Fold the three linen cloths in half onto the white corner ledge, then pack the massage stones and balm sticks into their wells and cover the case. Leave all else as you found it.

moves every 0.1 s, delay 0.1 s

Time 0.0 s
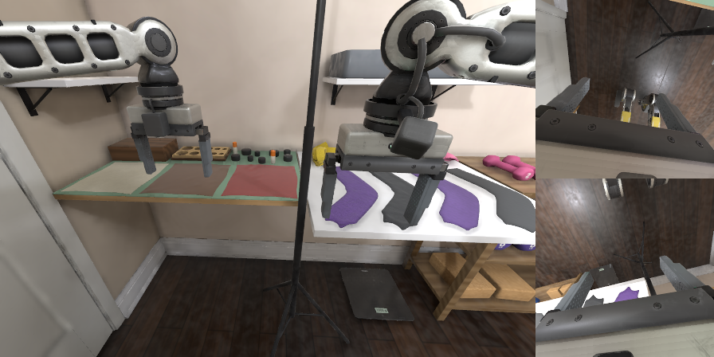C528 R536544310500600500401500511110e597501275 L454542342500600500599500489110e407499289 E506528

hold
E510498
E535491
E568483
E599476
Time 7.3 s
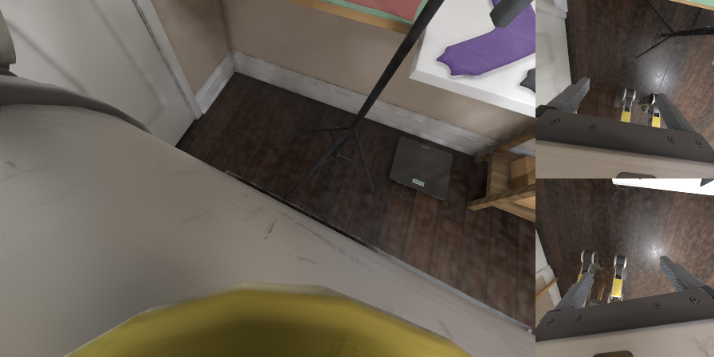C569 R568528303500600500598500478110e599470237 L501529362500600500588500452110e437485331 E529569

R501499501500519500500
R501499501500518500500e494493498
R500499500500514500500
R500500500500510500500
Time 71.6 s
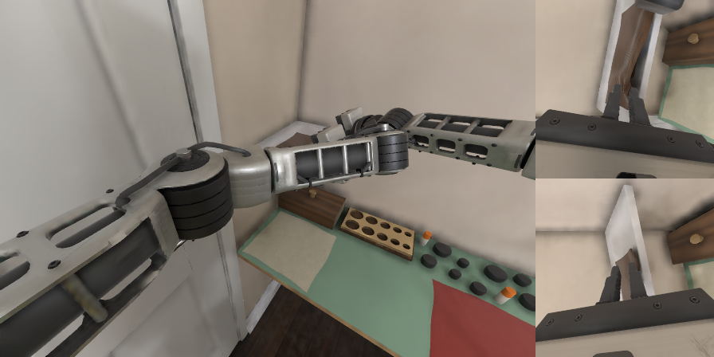C534 R547557399466543584541587473015e599524290 L523557365459546579541586472015e478532297 E500534

R502491486 L504490486
R502492486 L503492486
R501494488 L502494489
R500496492 L501495492
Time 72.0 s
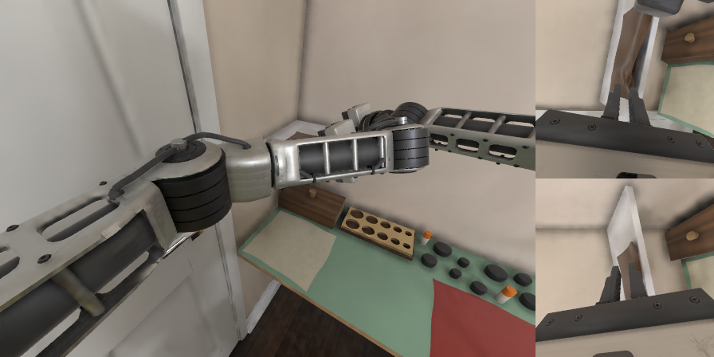C534 R548553393466543584541587473015e604523286 L524553359459546579542586472015e477530297 E500534

R500498496
hold
hold
hold
R502500500499501498500 L501501499501502498500
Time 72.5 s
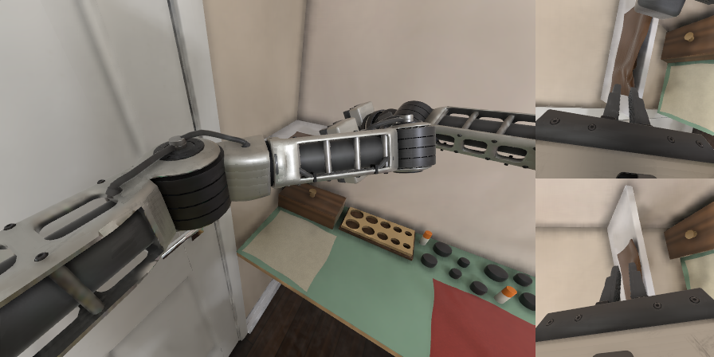C534 R548553392466543584541587473015e604523285 L524552358459546579542586472015e477530297 E500534

R504501499499503496504 L503502497501504496504
R507502499499504494500 L505503495501506494500
R511504499499505493503 L508505493500507492504
R515506499497504492500 L510507492498505491500
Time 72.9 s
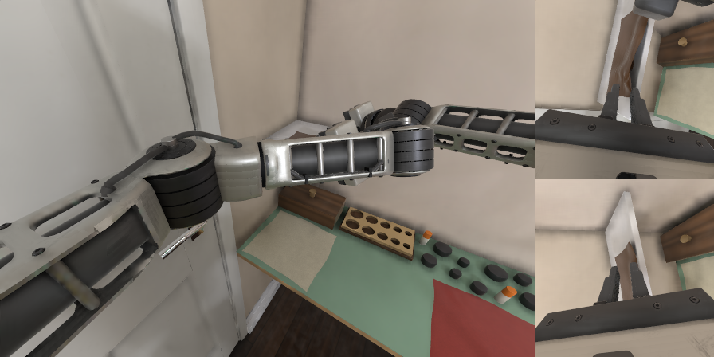C534 R550553392472546584546583470022e604522285 L526553356468547582545584470023e472531299 E500534

R517507498495502491504e499489499 L512507491496503490504
R516508498494501490500e497489501 L511508491494501490500
R514508497493500490500 L510509491493500490500
R512510497492500490500 L509509491493500489500
